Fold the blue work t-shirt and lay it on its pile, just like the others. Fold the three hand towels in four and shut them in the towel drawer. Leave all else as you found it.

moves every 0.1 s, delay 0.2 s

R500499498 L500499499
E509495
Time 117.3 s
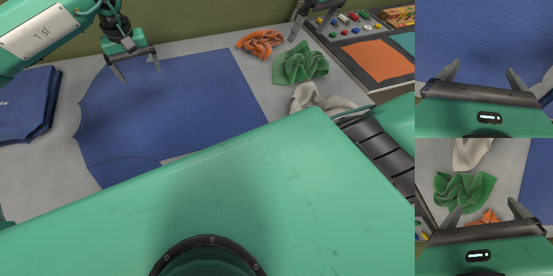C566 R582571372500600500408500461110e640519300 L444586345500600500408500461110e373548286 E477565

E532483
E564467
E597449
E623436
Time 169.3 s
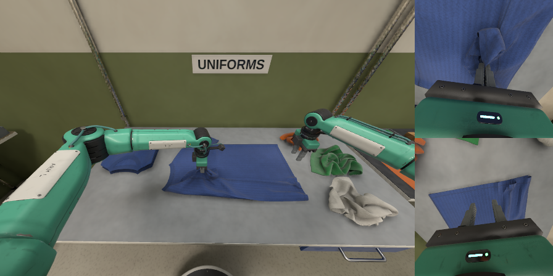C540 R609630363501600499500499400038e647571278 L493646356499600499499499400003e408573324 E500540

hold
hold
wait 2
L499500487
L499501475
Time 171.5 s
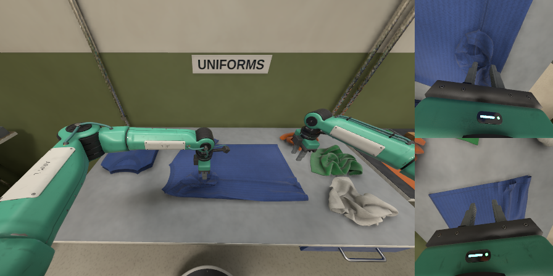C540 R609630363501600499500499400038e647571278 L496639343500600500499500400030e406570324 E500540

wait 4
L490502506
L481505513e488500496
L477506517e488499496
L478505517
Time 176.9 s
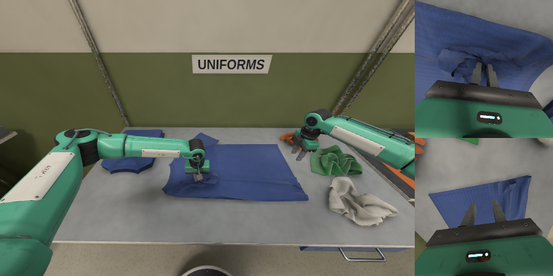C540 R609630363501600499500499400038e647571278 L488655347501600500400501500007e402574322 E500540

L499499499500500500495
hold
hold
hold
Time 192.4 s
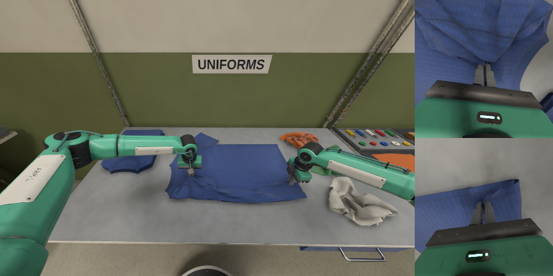C540 R603657343500600500499500400003e652578267 L479656355500600500400500501004e396575320 E500540

hold
hold
hold
hold
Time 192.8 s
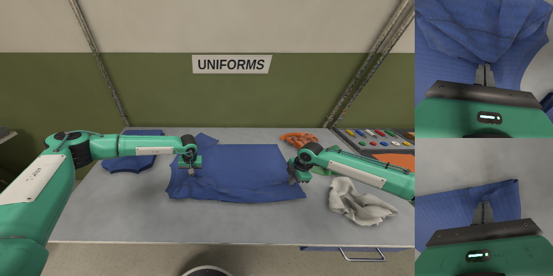C540 R603657343500600500499500400003e652578267 L479656355500600500400500501002e396575320 E500540

hold
R501494499 L499491500
R502490498 L500483501
R502488498 L501479502e501487502
R502488498 L501480502
R503489498 L502479502
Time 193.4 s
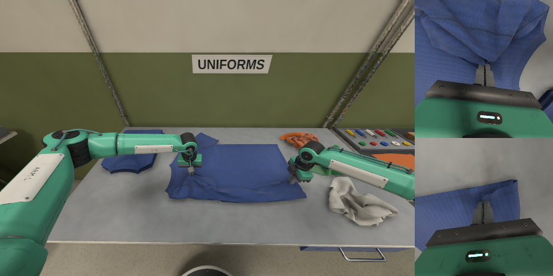C540 R604655343500600500499500400003e653577266 L479651355500600500400500501002e396572320 E500540

R503489498 L502480502
R503488497 L502480503
R503489497 L502481503
L501488502
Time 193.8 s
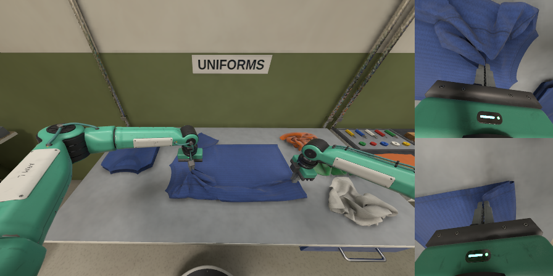C540 R605651342500600500500500400003e654575264 L480643356500600500400500501002e397567321 E500540

R500497499 L500495500
R499499499
hold
hold
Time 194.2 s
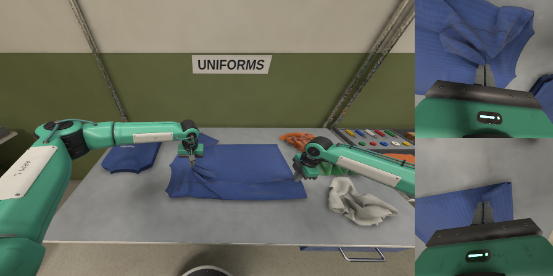C540 R606649342500600500499500400003e654574264 L481639357500600500400500501002e397566321 E500540

hold
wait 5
R500492495 L500484498
R502486491 L502470497
R503484488 L502464495
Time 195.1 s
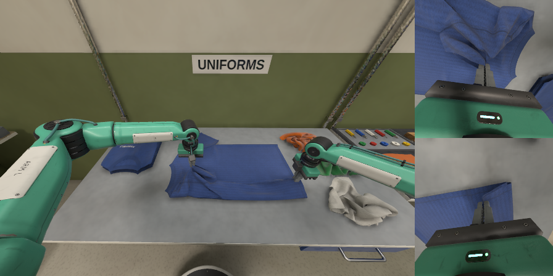C540 R606648341500600500500500400003e654574263 L481637357500600500400500501002e397565321 E500540

R502486488 L502467493
R501488489 L502470493
R501489489 L502473491
R501490488 L501475487
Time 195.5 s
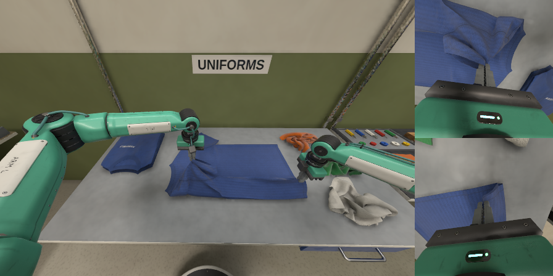C540 R607642336500600500499500400003e656572258 L482622355500600500400500501002e396558321 E500540

R500490487 L501475482
R500491487 L501476477e496486497
R500492487 L501477473e497485497
R500493487 L501480470
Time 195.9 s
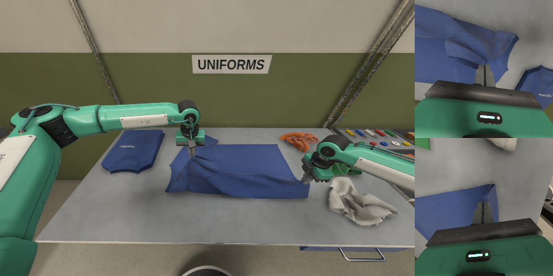C540 R608638331500600500499500400003e658570254 L483612348500600500400500501002e395552320 E500540

R500493487 L501483468
R501495486 L501488467
R500497486 L501491468
R501498486 L501495468
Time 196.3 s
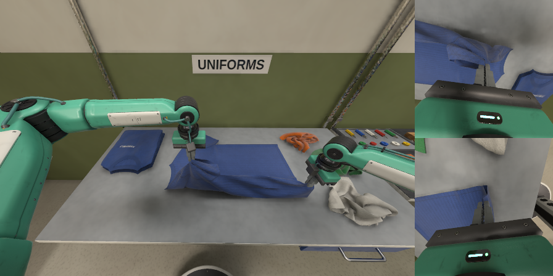C540 R608636326500600500500500400003e659568249 L484605335500600500400500501002e393548318 E500540

R500498486 L500497468
R500498486 L500499467e500496499
R500499486 L501499466e501495500
R500499486 L501499466e502497501
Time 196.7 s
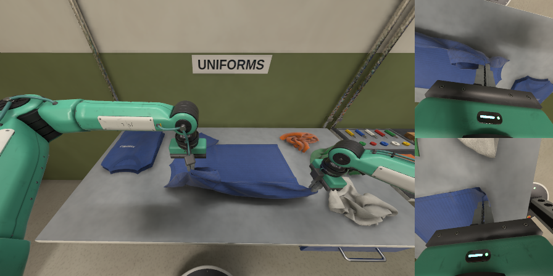C540 R609636320500600500500500400003e660566244 L485604321500600500400500501002e392546318 E500540

R500499486 L500498467e503497501
R500499486 L499500468e503497501
R500500487 L499501468
R500501487 L499505469
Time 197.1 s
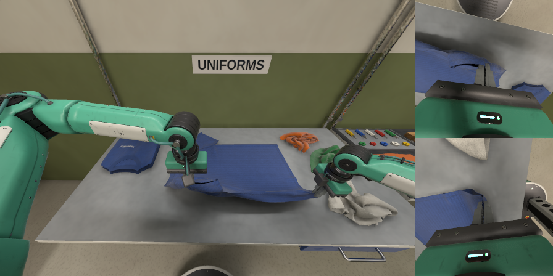C540 R609636315500600500499500400003e661565239 L485604307500600500400500501002e393544318 E500540

R500503487 L499508470
R499504487 L499512470
R499505487 L499515470
R500506487 L499518471
